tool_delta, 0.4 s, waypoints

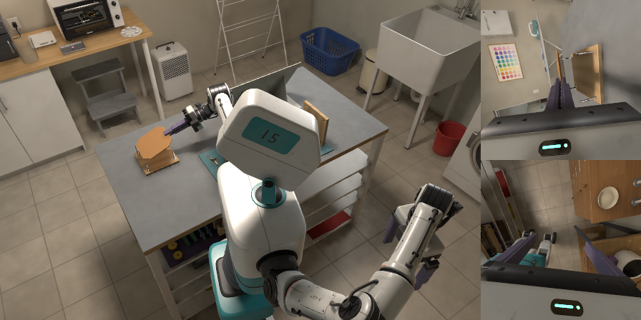R 387 893 484, 0 100 0, 21 0 -98, 128. L -389 1148 1307, -88 31 -36, 27 95 15, 3. Base. Camera 2132, -3 72 70, 100 4 0

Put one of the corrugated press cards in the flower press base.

R500500500 L494532521501499499497 B500500500
